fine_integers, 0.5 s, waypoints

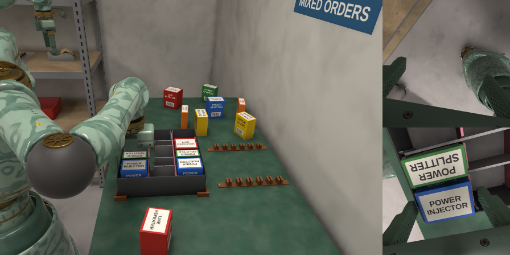R 341 -346 87, 0 0 -100, 86 -50 0, 86. L 339 461 232, 0 0 -100, 0 -100 0, 110. Base. Camera 88 -908 558, 54 68 -49, 80 -60 5
34054,-34566,8706,27225,15667,70,8588,33889,46053,23167,-31407,-12,-5,11000,0,0,0

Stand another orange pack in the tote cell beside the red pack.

34015,-34584,12659,27240,15665,70,8588,33897,46062,23167,-31406,-14,-14,11000,0,0,-19
